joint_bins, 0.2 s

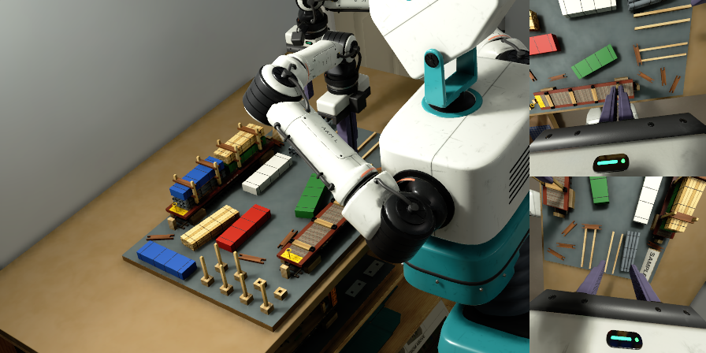R joints 98 43 -85 80 -86 101 -54, 531 -271 147, 0 0 -100, 100 3 0, 59. L joints 120 -9 -107 83 -57 75 -100, 368 -117 126, 1 0 -100, -6 -100 0, 5. Torso joints 344. Base. Camera -486 1152 1203, 53 -61 -58, -81 -56 -15

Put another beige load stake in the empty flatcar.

128 128 128 128 128 128 128 117 127 128 127 128 127 127 128 0 128 128 128 128
